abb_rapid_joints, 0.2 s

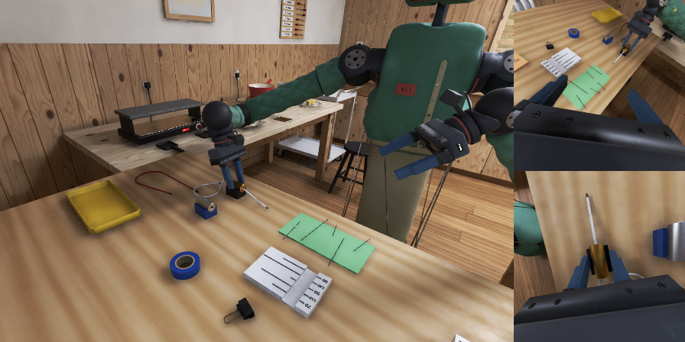R joints 27 60 -22 110 -98 94 -50, 689 -430 45, 5 34 -94, 99 -15 0, 36. L joints 40 25 -32 125 -116 80 -3, 683 -22 215, 31 -76 -57, -93 -37 0, 110. Torso joints 606. Camera 1294 -16 447, -78 -44 -44, -50 87 2
T_ROB_R: MoveAbsJ [27.4,59.7,-21.8,109.6,-97.6,93.6,-49.8], vmax, fine, tool0;
T_ROB_R: g_MoveTo 36.5;
T_ROB_L: MoveAbsJ [40.3,24.7,-31.5,124.7,-116.1,79.6,-3.5], vmax, fine, tool0;
T_ROB_L: g_MoveTo 110.0;
Set_torso [606.4];

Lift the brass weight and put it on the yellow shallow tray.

T_ROB_R: MoveAbsJ [27.4,59.7,-21.9,109.5,-97.6,93.7,-49.8], vmax, fine, tool0;
T_ROB_R: g_MoveTo 0.0;
